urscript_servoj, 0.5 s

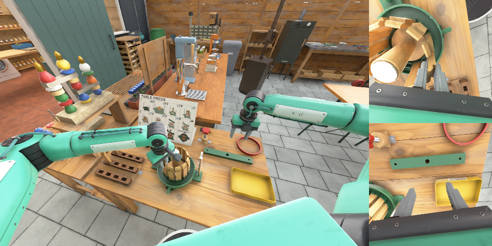R joints 101 74 -107 118 -90 83 -112, 482 -391 222, 0 0 -100, -41 -91 0, 60. L joints 80 21 -93 113 78 -88 -58, 452 2 162, 1 0 -100, -50 87 -1, 13. Torso joints 677. Base. Camera 137 -22 695, 72 -17 -67, -23 -97 0
servoj([1.7667, 1.2880, -1.8675, 2.0601, -1.5769, 1.4490, -1.9586]) # right
rq_move(115) # right
servoj([1.3898, 0.3669, -1.6149, 1.9766, 1.3626, -1.5325, -1.0065]) # left
rq_move(224) # left
set_torso([0.677])
set_base([0.000, 0.000, 0.0000])

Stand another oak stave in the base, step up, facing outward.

servoj([1.3757, 0.3622, -1.6229, 1.9580, 1.3559, -1.5255, -1.0100]) # left
rq_move(241) # left
set_base([0.000, 0.000, 0.0005])
